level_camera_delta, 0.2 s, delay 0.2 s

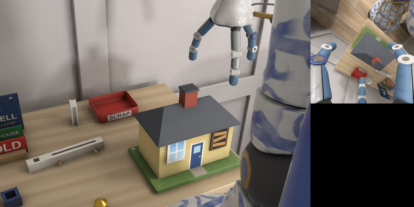R 162 349 733, 0 100 0, -84 0 -54, 135, tips 0 -76 147, 65 38 147, -65 38 147. Camera 597, 1 53 85, 100 -2 0

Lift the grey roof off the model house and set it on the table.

R444492480501510500470t500512500i484491500m516491500
